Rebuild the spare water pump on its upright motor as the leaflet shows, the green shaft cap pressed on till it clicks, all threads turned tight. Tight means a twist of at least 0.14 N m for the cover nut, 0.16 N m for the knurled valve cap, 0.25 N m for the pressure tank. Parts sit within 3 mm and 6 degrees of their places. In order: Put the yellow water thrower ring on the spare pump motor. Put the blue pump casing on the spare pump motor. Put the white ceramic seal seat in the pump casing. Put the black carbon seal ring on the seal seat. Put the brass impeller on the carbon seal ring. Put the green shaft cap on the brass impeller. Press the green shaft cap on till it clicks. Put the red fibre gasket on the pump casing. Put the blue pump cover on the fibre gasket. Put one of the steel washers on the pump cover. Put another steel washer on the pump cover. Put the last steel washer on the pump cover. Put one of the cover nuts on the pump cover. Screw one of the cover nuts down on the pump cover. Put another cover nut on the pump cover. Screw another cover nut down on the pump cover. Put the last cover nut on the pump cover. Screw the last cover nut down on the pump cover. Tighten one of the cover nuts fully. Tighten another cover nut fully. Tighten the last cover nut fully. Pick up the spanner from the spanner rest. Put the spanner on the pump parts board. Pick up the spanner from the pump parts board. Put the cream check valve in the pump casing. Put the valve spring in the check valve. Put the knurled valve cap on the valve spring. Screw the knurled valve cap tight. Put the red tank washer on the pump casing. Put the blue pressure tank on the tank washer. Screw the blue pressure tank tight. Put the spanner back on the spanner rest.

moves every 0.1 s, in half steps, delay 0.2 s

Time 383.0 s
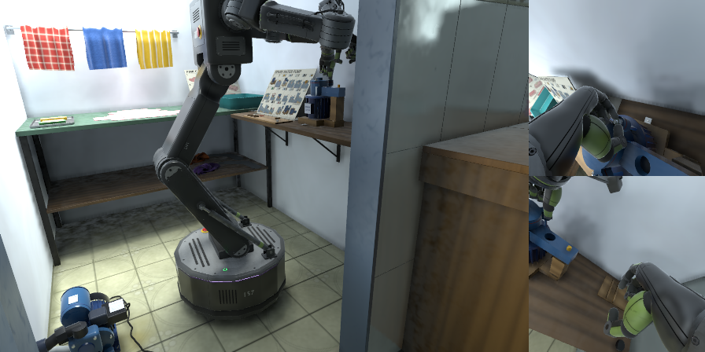C518 R579498582500600500587500550023t517521606i517573607m506544574r490540566l479539560e550475498 L580515654500600501460500408003t518467606i518442608m506456571r490460563l479461557e508455680

L499498501500580500500t500493496m500500497r500500497l500500498
L497498500500542500500m500500497r500500497l500500498e479494524
L497498500
L497498500499502499500t499494497m500500497r500499497l500499498
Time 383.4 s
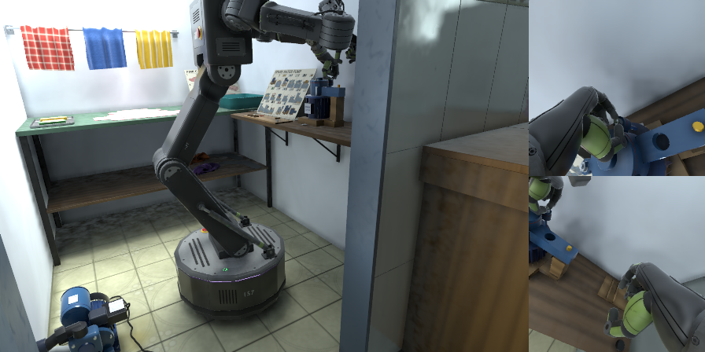C518 R580498582500600500587500550023t517521606i517573607m506544574r490540566l479539560e550475498 L580515654500600501414500449003t518467606i518442608m506456568r490460560l479461555e499454691

Li501507497m500500497l500499498
hold
Lt500497498i501504498m500499500
Lt500499500i500501500m500500502r500501501l500501501
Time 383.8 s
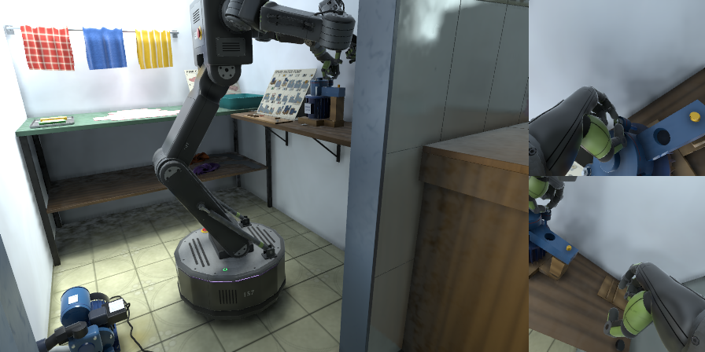C518 R580498582500600500587500550023t517521606i517573607m506544574r490540566l479539560e550475498 L580515654500600500412500452003t518467606i518442608m506456564r490459557l479460552e499453691

Lt500502500i500498500
Lt500505502i499496500
Lt500505500i499495500
Lt500502500i499496500m500500501r500500501l500500501
Lt500501499m500500502r500500502l500500502
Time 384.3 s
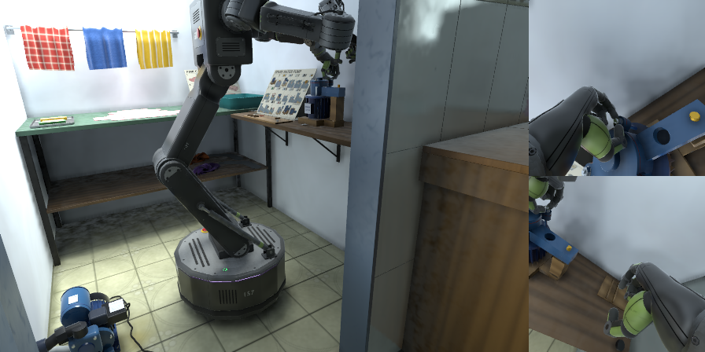C518 R579498582500600500587500550023t517521606i517573607m506544574r490540566l479539560e550475498 L579515654500600500413500451007t518469607i518439608m506456565r491461558l478461553e499454691

Lm500500505r500500504l500500504
L497498500500478500500t499500500m500500506r500499504
L497498500500432500500m500500505r500500503l501500504
L497498497500398500500m500500502r500500502l500500502e561508427
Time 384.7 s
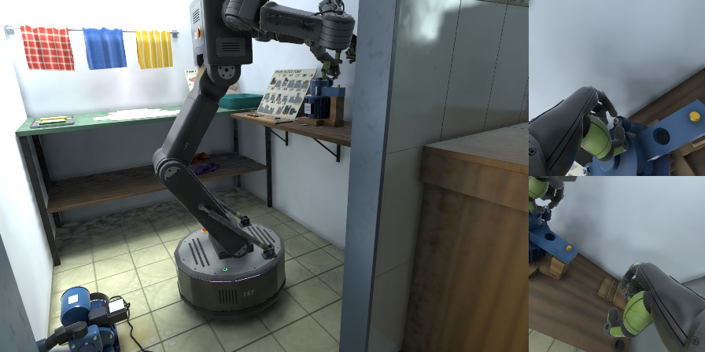C518 R580498582500600500587500550023t517521606i517573607m506544574r490540566l479539560e550475498 L580515654500600500413500450010t518471606i518436608m506456569r491461561l478461556e500454690

L497498497500384500500m500500502r500500502l500500502
L497498497501382501500m500500502r499499503
L496498496501384501500
L495500497503404500500t500495500i501506500e541514405
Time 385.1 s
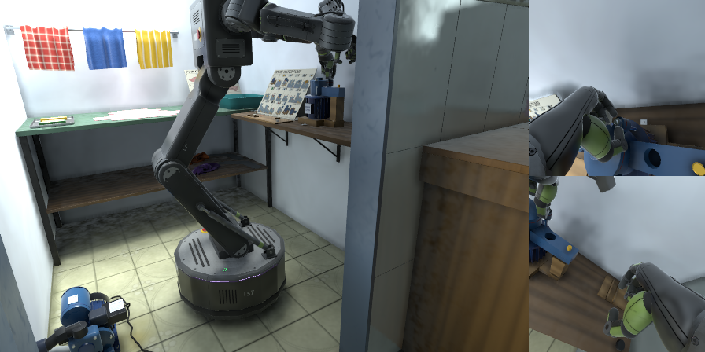C518 R579498582500600500587500550023t517521606i517573607m506544574r490540566l479539560e550476499 L580515654500600499469499405009t517471607i517436608m506457573r491460564l478461559e512457673

L494504500501448499500
L494504503500484500500i500500499
Lt501494497i501507496m500500499r500500499
L497504503500512500500t501487493i502513493m500500497r500500497l501500498
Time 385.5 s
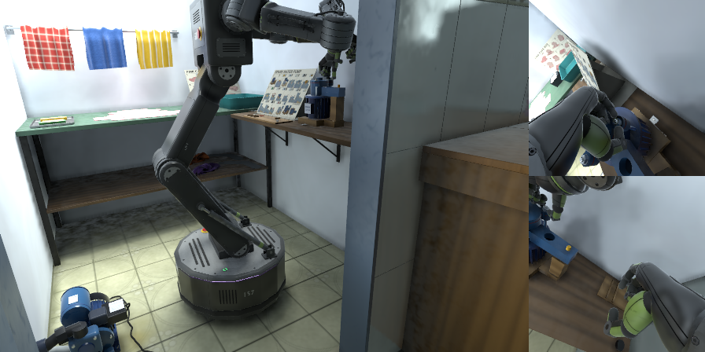C518 R580498582500600500587500550023t517521606i517573607m506544574r490540566l479539560e550475499 L580516653500600500524500403007t517469607i518438609m506456574r490460566l478461559e517459662

L498502504500536500500t502480489i504519489
L498502504500558500500t502480489m500500497r500500497l501499497
L498502504500566500500m500500497r500500497
L500502503500568500500t501486493i503514493m500500497l501500498
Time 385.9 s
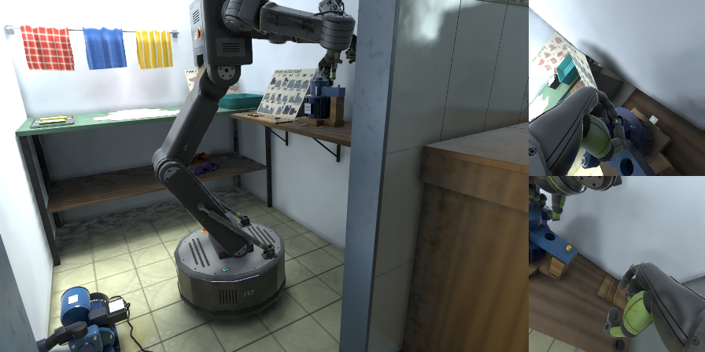C518 R579498582500600500587500550023t517521606i517573607m506544574r490540566l479539560e550475499 L579516653500600500509500400000t519464604i519442606m506456571r490460564l479461557e514458668

L500502503500570500500t500486493m500500497r500500497l500500498e470486556
Re500498503 L500502503500558500500t500492496i502509496m500500499r500500499
L499500501500532503500t499499499i501502498m500500501r500500501l500500501
L500498500500510503500t498502500i500499499m500500502
